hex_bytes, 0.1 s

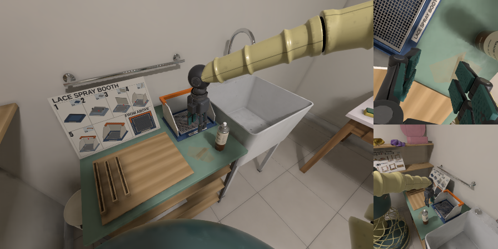R 47 461 504, 0 100 1, 71 1 -71, 55. Base. Camera 599, 0 68 73, 100 0 0

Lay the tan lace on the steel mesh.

79C8E08E48028007CB835800800800
